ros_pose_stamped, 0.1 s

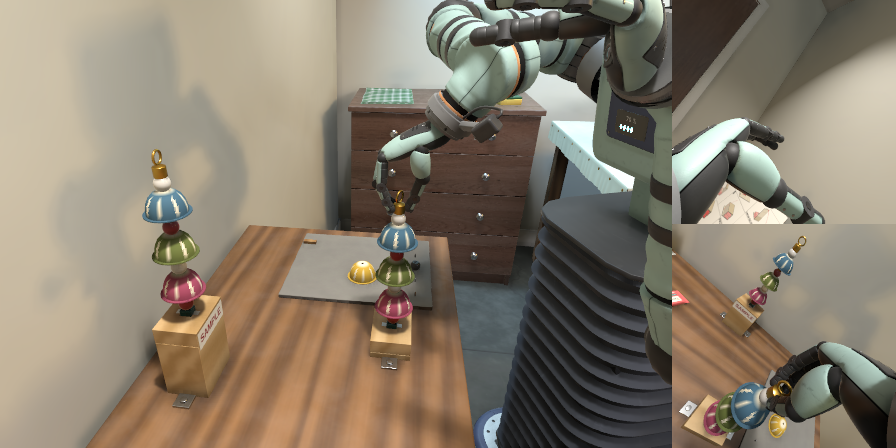R 523 76 238, 0 0 -100, 89 -45 0, 8, tips 11 29 104, 21 50 106, 5 49 105. L 546 315 475, 94 -35 1, -33 -88 -34, 81, tips 13 10 103, 18 -89 104, 3 -90 105. Base. Camera 690 601 483, -13 -88 -45, -99 16 -1
right_pose: {position: {x: 0.5231, y: 0.0759, z: 0.2384}, orientation: {x: -0.853, y: -0.522, z: -0.001, w: 0.002}}
right_gripper: {position: 0.0082}
right_thumb: {thumb_x: 0.0114, thumb_y: 0.0286, thumb_z: 0.1045}
right_index: {index_x: 0.0206, index_y: 0.0501, index_z: 0.1056}
right_middle: {middle_x: 0.0046, middle_y: 0.0487, middle_z: 0.1048}
left_pose: {position: {x: 0.5459, y: 0.3154, z: 0.4749}, orientation: {x: 0.661, y: -0.244, z: 0.709, w: 0.004}}
left_gripper: {position: 0.0806}
left_thumb: {thumb_x: 0.0127, thumb_y: 0.0103, thumb_z: 0.1033}
left_index: {index_x: 0.0178, index_y: -0.0890, index_z: 0.1043}
left_middle: {middle_x: 0.0034, middle_y: -0.0895, middle_z: 0.1053}
base: {forward: 0.0000, left: 0.0000, turn_left: 0.000}

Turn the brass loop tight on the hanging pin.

right_pose: {position: {x: 0.5230, y: 0.0756, z: 0.2394}, orientation: {x: -0.827, y: -0.562, z: 0.000, w: 0.002}}
right_gripper: {position: 0.0098}
right_thumb: {thumb_x: 0.0114, thumb_y: 0.0270, thumb_z: 0.1045}
right_index: {index_x: 0.0208, index_y: 0.0514, index_z: 0.1055}
right_middle: {middle_x: 0.0046, middle_y: 0.0494, middle_z: 0.1048}
left_pose: {position: {x: 0.5457, y: 0.3154, z: 0.4750}, orientation: {x: 0.661, y: -0.245, z: 0.709, w: 0.004}}
left_thumb: {thumb_x: 0.0127, thumb_y: 0.0102, thumb_z: 0.1033}
left_middle: {middle_x: 0.0034, middle_y: -0.0894, middle_z: 0.1053}
base: {forward: -0.0001, left: -0.0001, turn_left: 0.000}
